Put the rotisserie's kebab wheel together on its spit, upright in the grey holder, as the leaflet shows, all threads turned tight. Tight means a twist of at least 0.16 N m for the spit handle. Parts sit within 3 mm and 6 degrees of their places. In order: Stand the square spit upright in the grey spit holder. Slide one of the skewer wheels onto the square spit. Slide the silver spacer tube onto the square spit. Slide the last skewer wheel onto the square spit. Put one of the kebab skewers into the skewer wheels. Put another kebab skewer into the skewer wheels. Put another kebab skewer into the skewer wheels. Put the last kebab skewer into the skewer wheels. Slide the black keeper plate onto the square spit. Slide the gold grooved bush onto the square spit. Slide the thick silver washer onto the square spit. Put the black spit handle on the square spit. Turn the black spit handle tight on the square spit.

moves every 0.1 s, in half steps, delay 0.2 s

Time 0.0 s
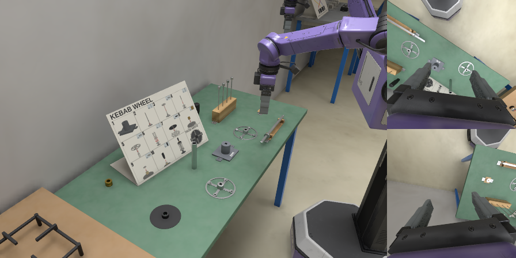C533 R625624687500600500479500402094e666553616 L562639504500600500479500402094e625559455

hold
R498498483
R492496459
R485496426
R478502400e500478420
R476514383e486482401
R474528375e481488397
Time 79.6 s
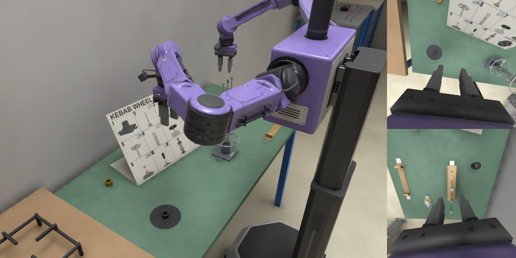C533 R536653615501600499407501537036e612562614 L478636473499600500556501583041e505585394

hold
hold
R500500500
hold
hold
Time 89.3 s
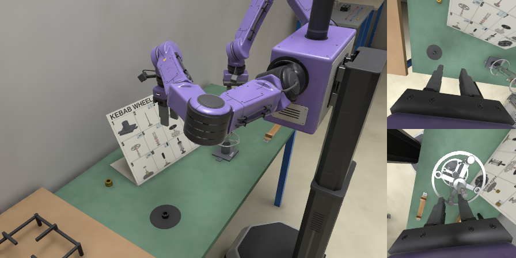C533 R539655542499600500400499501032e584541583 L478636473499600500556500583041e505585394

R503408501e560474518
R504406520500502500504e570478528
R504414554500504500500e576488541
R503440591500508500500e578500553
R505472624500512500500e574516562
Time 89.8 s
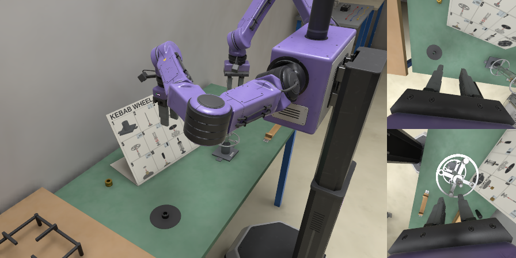C533 R539643543498600500400498502037e592538585 L478636473499600500556500583041e505585394

R506502642501516497500e564528564
R507522653501520497500e555536561
R506532656501522497500e549540558
R506538656502522499500e544542553
R507538657502522499500e540542549
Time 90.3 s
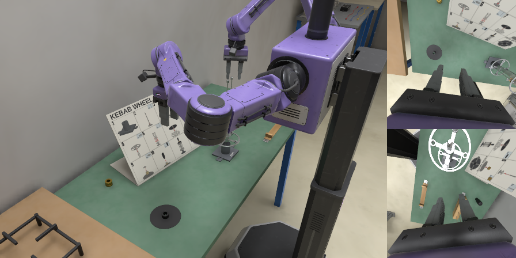C533 R540637564498600500400498509036e606540596 L478636473499600500556500583041e505586394

R509540656502522499500e535544545
R507540657502522499500e531544540
R507540657502522499500e524546537
R507540657502522499500e516546534
R508540655502522499500e510546531
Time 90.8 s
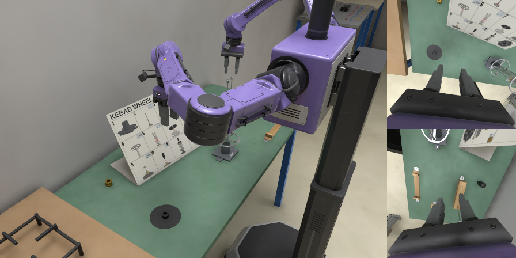C533 R541644593499600499403499524036e614549606 L478636473499600500556500583041e505585394

R507544637502520499500e501542527
R508548604502516499500e491538521
R506544567502512499500e487528514
R503532535e490518507
hold
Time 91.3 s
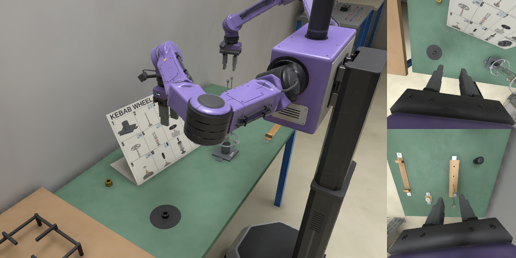C533 R542652620499600499407500536036e616557612 L478636473499600500556500583041e505585394

hold
R501502502
hold
hold
hold
hold
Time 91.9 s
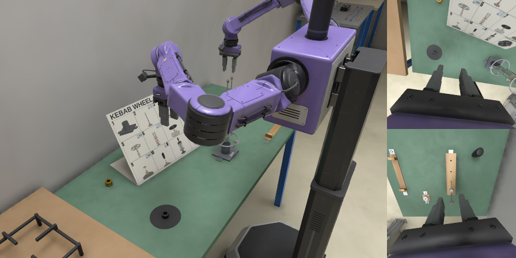C533 R542656625500600500408500539036e615559613 L478636473499600500556501583041e505586394

hold
R498524496
R495546496
R495560496
R495560496e475526509
R496556497
R499548498
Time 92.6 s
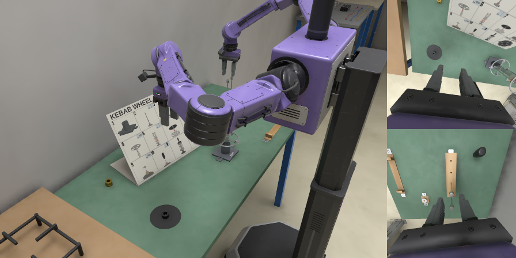C533 R542662624500600500408500539036e612561613 L478636473499600500556501583041e505586394

R500534500
hold
hold
hold
hold
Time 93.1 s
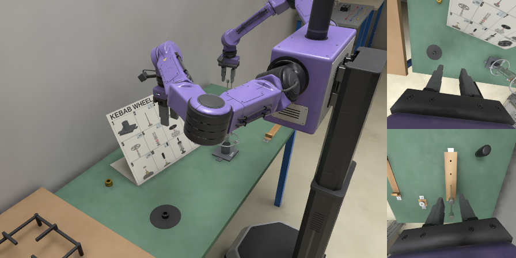C533 R542669624500600500408500539036e609565614 L478636473499600500556501583041e505585394

R500500500500500500464
hold
hold
hold
hold
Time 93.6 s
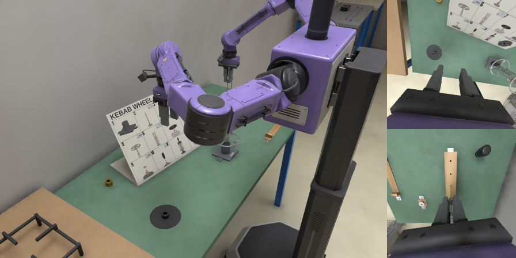C533 R542669624500600500408500539012e609565614 L478636473499600500556501583041e505585394

hold
R500472500
R500444500
R500416500e531466490
R501402497e535464488
R499392489500496500500e535462486
R495390473500488500500e531458481
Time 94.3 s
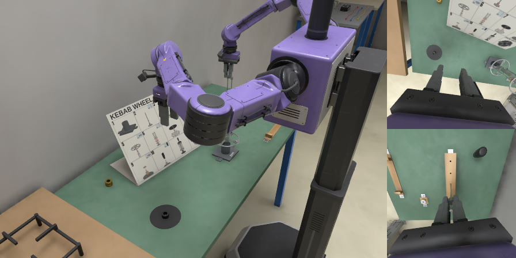C533 R542662624500600500408500539012e611562614 L478636473499600500556501583041e505585394

R487398441499480498500e519456476
R480408408499472498500e504454473
R476418383499466498500e492454468
R472422372499464498500e484454466
R472424367500462500500e480456463
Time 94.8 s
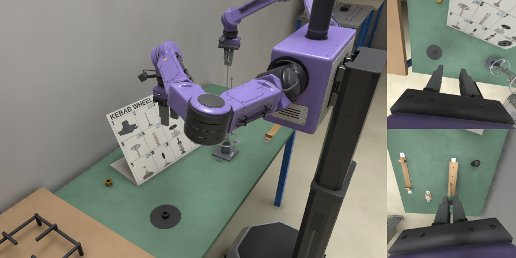C533 R540642615499600500405499530012e616554610 L478636473499600500556501583041e505585394

R471424366500462500500e475458461
R471426366500462500500e471458459
R471426366499462498500e467460456
R473426365499462498500e464462454
R470426364499462498500e462462450
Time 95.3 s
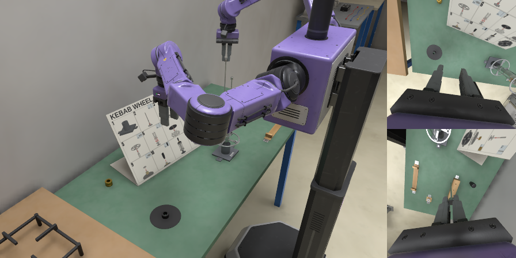C533 R534628590500600501400500506012e613545603 L478636473499600500556501583041e505585394

R470424364498462501500e459466449
R470426364498464501500e457468446
R472428363498464501500e454470443
R472436363498464501500e449474439
R471456366499468498500e445480439
